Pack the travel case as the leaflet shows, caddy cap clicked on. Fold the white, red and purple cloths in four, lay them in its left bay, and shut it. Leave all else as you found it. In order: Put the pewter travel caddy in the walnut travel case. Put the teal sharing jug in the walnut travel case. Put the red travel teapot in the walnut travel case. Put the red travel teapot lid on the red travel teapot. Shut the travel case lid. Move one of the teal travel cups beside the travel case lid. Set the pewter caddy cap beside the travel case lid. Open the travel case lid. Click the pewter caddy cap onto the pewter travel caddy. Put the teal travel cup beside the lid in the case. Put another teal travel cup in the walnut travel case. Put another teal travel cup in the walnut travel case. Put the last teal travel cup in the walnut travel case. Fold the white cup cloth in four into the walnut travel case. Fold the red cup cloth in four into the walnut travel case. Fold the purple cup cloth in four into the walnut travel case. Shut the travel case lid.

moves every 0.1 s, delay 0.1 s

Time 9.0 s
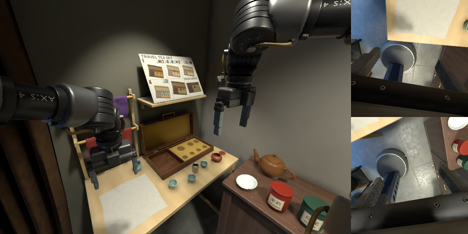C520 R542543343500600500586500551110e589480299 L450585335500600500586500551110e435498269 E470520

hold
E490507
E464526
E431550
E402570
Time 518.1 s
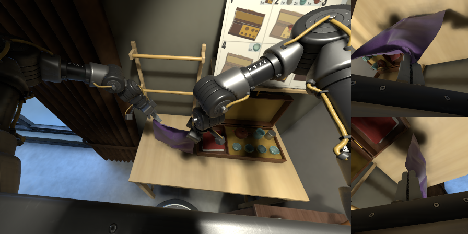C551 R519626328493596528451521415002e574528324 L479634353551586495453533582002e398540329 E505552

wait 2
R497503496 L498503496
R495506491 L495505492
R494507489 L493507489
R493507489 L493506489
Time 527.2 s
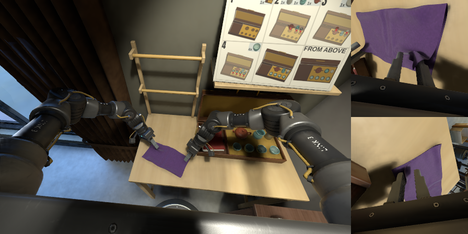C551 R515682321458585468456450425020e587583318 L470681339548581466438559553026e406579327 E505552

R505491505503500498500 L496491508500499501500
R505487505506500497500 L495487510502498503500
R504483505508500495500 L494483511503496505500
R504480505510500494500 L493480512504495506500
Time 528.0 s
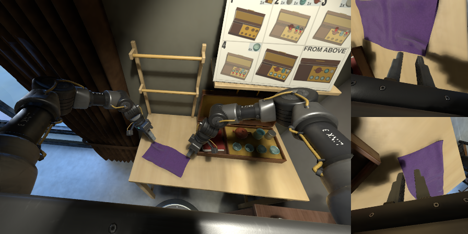C551 R519671325467593484452469418020e591572321 L466670347543587474430550551026e402569329 E505552

R499500500500500500500
hold
hold
R500500500499504499530 L500500497498493503524
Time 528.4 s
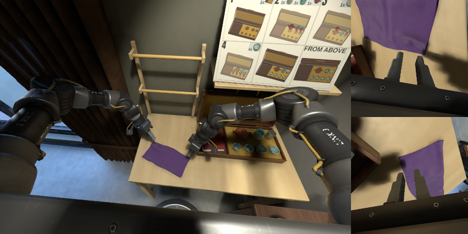C551 R519671324467593484452469418020e591572320 L465670347543587475430550551026e402569328 E505552

R499501502497508497500 L499500494495487506500
R498501502496510496500 L499500493494484507500e495499498
R497500502496510496500e493498502 L499500493495483506500e494499498
R498500502497510497500 L499500492495483506500
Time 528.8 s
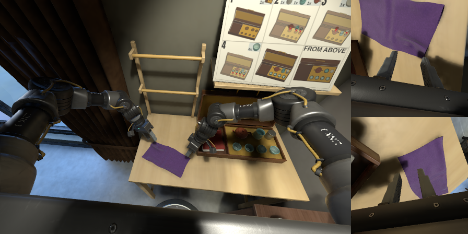C551 R518671325469594484444468424040e590573321 L465670345541588476420547537050e400569328 E505552

R498499502497510496500 L499500491495483506500
R497500501497511496500 L500500491495483506500
R496500502497511496500 L500500492495483506500
R496500503497510497500 L500500491495483506500
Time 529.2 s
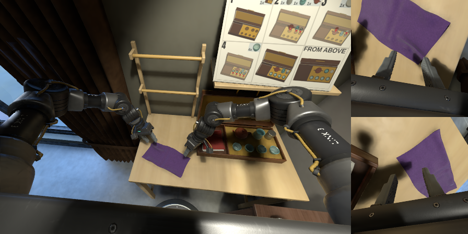C551 R517671326471594484431468435050e587573322 L465670342539590480410542513050e398570327 E505552

R497500503497510497500 L500500491495483506500
R497500502497510496500 L500500491495483506500
R496500502497511496500 L501499491496483506500
R495499502497511496500 L501500491496482505500
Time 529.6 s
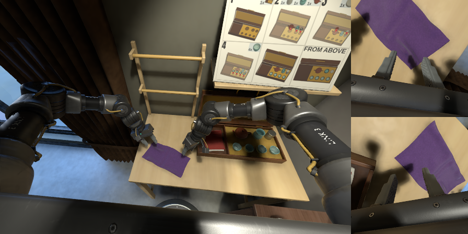C551 R516671327473595484421469447050e585574322 L465670338536592482407534488050e396571325 E505552

R495500503497511497500 L501500491496482505500
R496500502498510497500 L501500491496483505500
R496500502498510496500 L502500491496483505500
R495500502498510496500 L502500492496482505500
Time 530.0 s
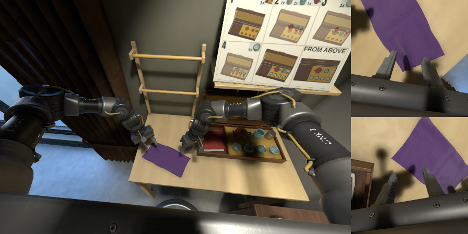C551 R514671328475596484413471461050e582575322 L465670335533593486411526463050e394573324 E505552

R495500502497510496500 L502500492496482504500
R494500501497511497500 L502500492497482504500
R494500501498511497500 L502500492497482504500e501501500
R495500502498511496500 L502500491497482504500
